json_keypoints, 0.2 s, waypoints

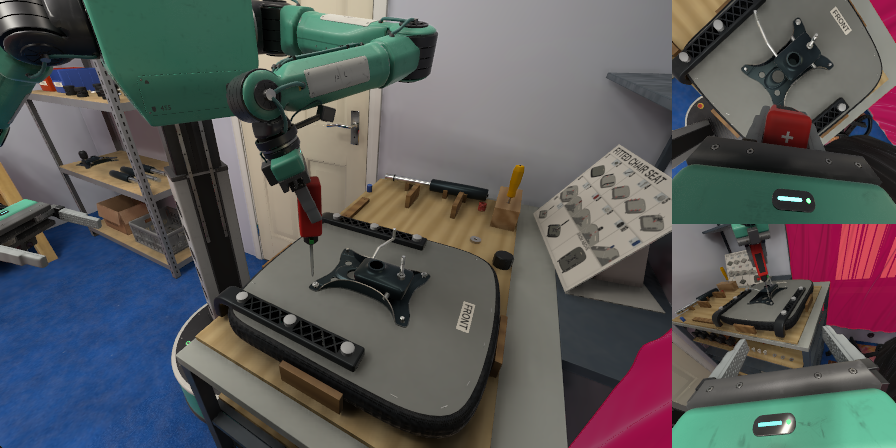R 292 -318 228, 63 73 -26, 76 -65 -1, 110. L 522 61 265, 16 32 -93, 89 -45 0, 42. Base. Camera 947 -195 523, -70 51 -51, 59 80 -1
{"right": {"points": [216.5, -406.1, 259.4, 242.8, -275.8, 228.5, 341.1, -360.8, 227.1]}, "left": {"points": [502.3, 22.9, 376.7, 549.2, 47.3, 264.6, 494.0, 75.2, 264.6]}, "base": [0.0, 0.0, 0.000]}

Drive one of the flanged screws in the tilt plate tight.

{"right": {"points": [216.3, -405.4, 259.9, 242.6, -275.1, 228.9, 340.9, -360.1, 227.6]}, "left": {"points": [502.8, 23.9, 372.4, 545.2, 50.5, 260.3, 498.7, 73.8, 260.3]}, "base": [0.0, 0.1, 0.000]}
